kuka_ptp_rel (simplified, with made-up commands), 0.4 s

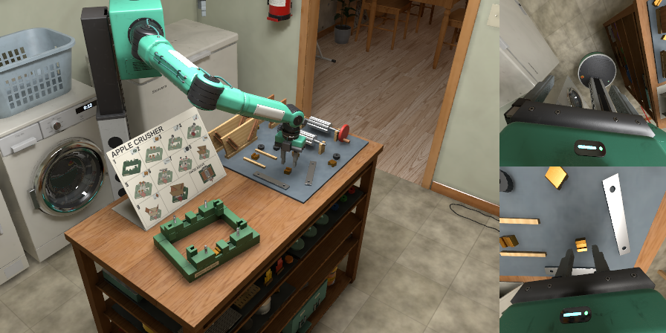R joints 77 68 -104 83 -92 64 -35, 560 -538 63, -1 0 -100, 78 -62 0, 37. L joints 109 68 -79 137 -63 104 -107, 352 279 429, -1 0 -100, 0 -100 0, 110. Torso joints 793. Base. Camera 69 -2018 1138, 18 80 -58, 98 -22 0

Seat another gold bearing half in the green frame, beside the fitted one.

R: PTP_REL {A1 -0.39, A2 -0.08, A3 0.01, A4 -0.11, A5 0.05, A6 -0.66, A7 -0.04}
L: PTP_REL {A1 -0.01, A2 -0.06, A3 -0.01, A4 -0.05, A5 -0.01, A6 0.01, A7 0.00}
